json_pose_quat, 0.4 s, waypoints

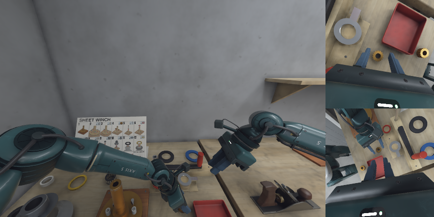R 339 -283 225, 23 46 -86, 90 -44 0, 21. L 366 -195 46, -5 -49 -87, -100 7 1, 52. Base. Head -18 19. Camera 118 -28 541, 90 -28 -33, -30 -95 0
{"right": {"position": [0.339, -0.283, 0.225], "rotation": [0.141, -0.818, -0.510, -0.225], "gripper": 0.021}, "left": {"position": [0.366, -0.195, 0.046], "rotation": [0.190, 0.659, -0.708, 0.168], "gripper": 0.052}, "base": [0.000, 0.000, 0.000], "head": [-0.306, 0.340]}

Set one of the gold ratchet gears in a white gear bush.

{"right": {"position": [0.339, -0.282, 0.225]}, "left": {"position": [0.368, -0.191, 0.028], "rotation": [0.183, 0.680, -0.687, 0.178]}}
